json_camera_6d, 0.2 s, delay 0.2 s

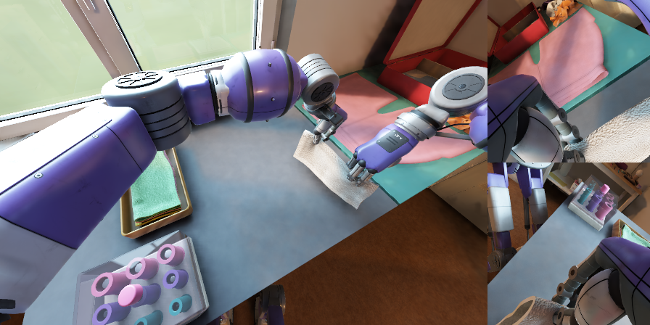R 287 41 410, 0 57 82, -90 36 -25, 0, tips 17 34 124, 26 50 125, 7 49 126, -10 43 56. L 234 -72 491, 0 57 82, -90 36 -25, 0, tips 16 -30 124, 23 -45 124, 6 -43 123, -10 -43 56. Base. Head 0 55. Camera 494, 0 -57 -82
{"right": {"position": [0.287, 0.041, 0.410], "rotation": [0.436, 0.739, -0.514, -0.900, 0.359, -0.248], "gripper": 0.000, "thumb": [0.017, 0.034, 0.124], "index": [0.026, 0.050, 0.125], "middle": [0.007, 0.049, 0.126], "ring": [-0.010, 0.043, 0.056]}, "left": {"position": [0.234, -0.072, 0.491], "rotation": [0.438, 0.736, -0.515, -0.899, 0.358, -0.253], "gripper": 0.000, "thumb": [0.016, -0.030, 0.124], "index": [0.023, -0.045, 0.124], "middle": [0.006, -0.043, 0.123], "ring": [-0.010, -0.043, 0.056]}, "base": [0.000, 0.000, 0.000], "head": [-0.002, 0.961]}

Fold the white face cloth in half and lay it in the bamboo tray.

{"right": {"position": [0.224, 0.026, 0.417], "rotation": [0.436, 0.739, -0.514, -0.900, 0.357, -0.249], "gripper": 0.000, "thumb": [0.018, 0.064, 0.112], "index": [0.020, 0.038, 0.119], "middle": [0.004, 0.034, 0.117], "ring": [-0.010, 0.043, 0.056]}, "left": {"position": [0.171, -0.086, 0.499], "rotation": [0.431, 0.739, -0.518, -0.902, 0.351, -0.249], "gripper": 0.000, "thumb": [0.018, -0.056, 0.113], "index": [0.019, -0.034, 0.118], "middle": [0.004, -0.034, 0.118], "ring": [-0.010, -0.043, 0.056]}, "base": [0.000, 0.000, 0.000], "head": [-0.005, 0.960]}
